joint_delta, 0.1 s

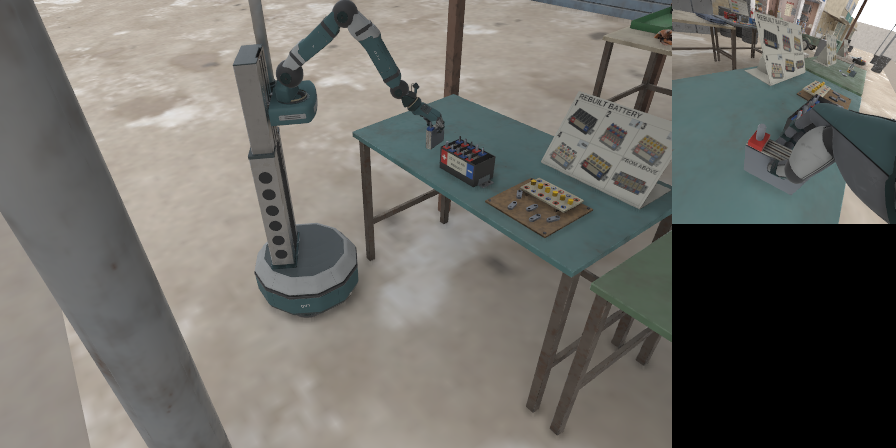R joints 14 42 110 -15 38, 656 -112 967, 29 31 -90, 73 -68 0, 22, tips 14 26 124, 20 63 125, 5 63 125. Torso joints 730. Base. Camera 292 -1965 1919, -4 79 -61, 100 -1 -9

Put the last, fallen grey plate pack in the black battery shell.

R520458468574502485t504528490i499480492m500490496 B500500500
